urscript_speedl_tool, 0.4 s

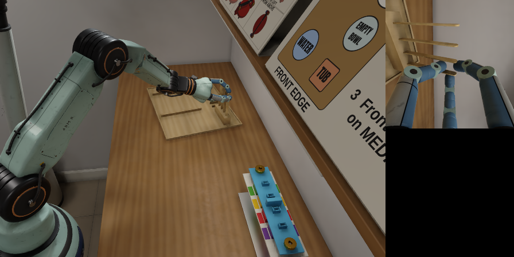R 133 621 1001, 88 38 27, 46 -80 -38, 15, tips 0 -15 147, 13 8 147, -14 8 147. Base. Camera 756, 0 62 79, 100 0 0

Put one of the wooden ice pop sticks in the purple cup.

speedl(in_tool([0.000, 0.000, 0.000, 0.00, 0.00, 0.00]), a=5)
rq_move(255)
set_thumb([0.000, 0.014, 0.000])
set_index([-0.011, -0.004, 0.000])
set_middle([0.008, -0.007, 0.000])
set_base([0.000, 0.000, 0.000])
